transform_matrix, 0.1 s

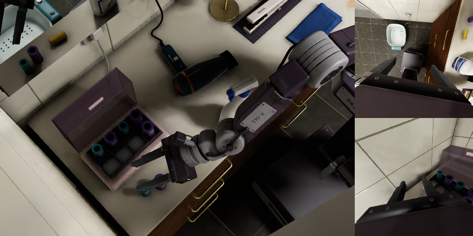R 721 -285 202, 79 -30 -53, -36 -93 0, 52. L 383 46 304, 0 0 -100, 0 -100 0, 110. Camera 803 -13 1232, -22 -31 -92, -82 58 0
right matrix: 0.496 -0.355 0.793 0.721 -0.186 -0.935 -0.303 -0.285 0.848 0.002 -0.530 0.202; gripper: 0.052
left matrix: 1.000 0.001 -0.001 0.383 0.001 -1.000 0.001 0.046 -0.001 -0.001 -1.000 0.304; gripper: 0.110

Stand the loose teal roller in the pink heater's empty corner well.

right matrix: 0.495 -0.356 0.793 0.722 -0.186 -0.935 -0.303 -0.286 0.849 0.002 -0.529 0.177
left matrix: 1.000 0.001 -0.001 0.384 0.001 -1.000 0.001 0.046 -0.001 -0.001 -1.000 0.280
